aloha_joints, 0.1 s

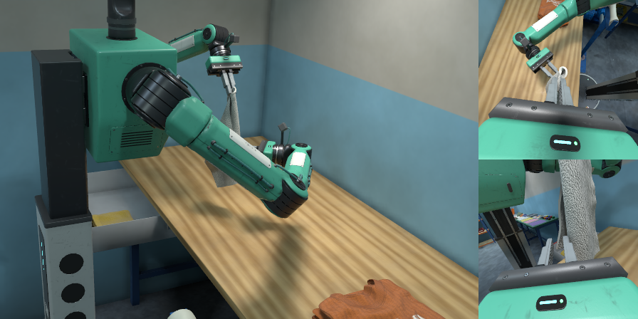R joints 50 18 -69 76 141 -90 -93, 448 54 1061, -79 61 0, 61 79 0, 20. L joints 63 54 -48 127 105 -76 -22, 451 124 1238, -1 -67 -74, -100 1 0, 6. Torso joints 780. Base. Camera -349 -1418 1696, 45 81 -37, 89 -46 6
[1.104, 0.940, -0.842, 2.216, 1.825, -1.321, -0.384, 0.05, 0.869, 0.315, -1.198, 1.334, 2.467, -1.570, -1.624, 0.19, 0.780, 0.000, 0.000, 0.000]

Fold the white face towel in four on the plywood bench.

[1.103, 0.940, -0.842, 2.216, 1.825, -1.321, -0.385, 0.06, 0.869, 0.315, -1.198, 1.333, 2.467, -1.570, -1.624, 0.19, 0.780, 0.000, 0.000, 0.000]
